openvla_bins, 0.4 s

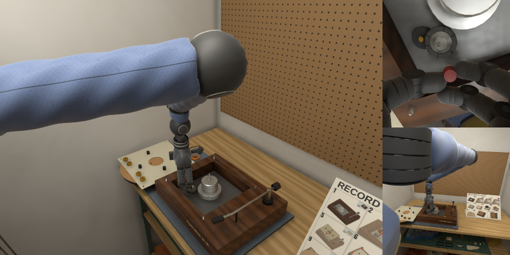R -30 223 1056, 4 88 48, 18 46 -87, 0, tips 0 -11 158, 15 18 162, -15 0 156. Base. Camera 796, -5 -88 -47

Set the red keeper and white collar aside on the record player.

97 142 107 128 128 128 0 128 128 128 128 127 127 128 128 128 128 128 128
